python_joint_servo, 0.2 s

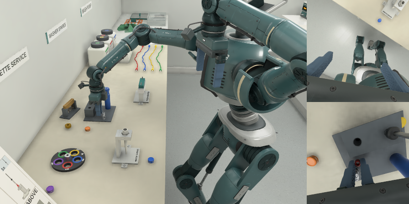R joints 93 39 -123 70 -76 62 -131, 548 -307 33, 0 0 -100, -38 -92 0, 13. L joints 155 53 -103 124 -36 101 -108, 239 193 421, -1 0 -100, 0 -100 0, 110. Torso joints 398. Base. Camera 589 880 752, -22 -84 -49, -97 25 1
right.servo_j([1.629, 0.682, -2.144, 1.227, -1.322, 1.089, -2.278])
right.gripper.move(0.013)
left.servo_j([2.708, 0.931, -1.804, 2.168, -0.624, 1.771, -1.885])
left.gripper.move(0.110)
torso.move(0.398)
base.move(0.000, 0.000, 0.000)

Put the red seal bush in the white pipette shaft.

right.servo_j([1.709, 0.710, -2.127, 1.282, -1.317, 1.163, -2.259])
right.gripper.move(0.010)
